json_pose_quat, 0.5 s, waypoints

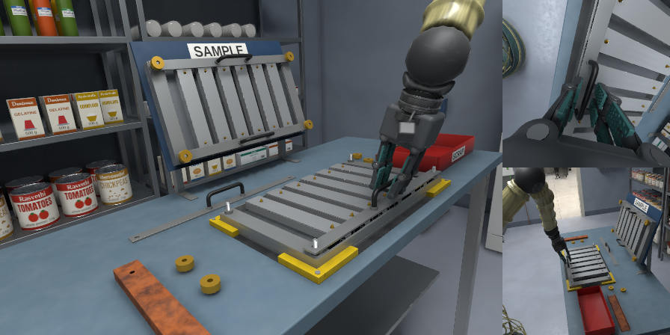R 632 -114 75, 27 -10 -96, 90 -34 28, 24. Base. Camera 577 499 295, 48 -83 -29, -87 -48 -8
{"arm": {"position": [0.632, -0.114, 0.075], "rotation": [0.117, 0.815, 0.561, 0.083], "gripper": 0.024}, "base": [0.000, 0.000, 0.000]}

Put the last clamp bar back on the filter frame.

{"arm": {"position": [0.640, -0.112, 0.100], "rotation": [0.118, 0.815, 0.562, 0.081]}}
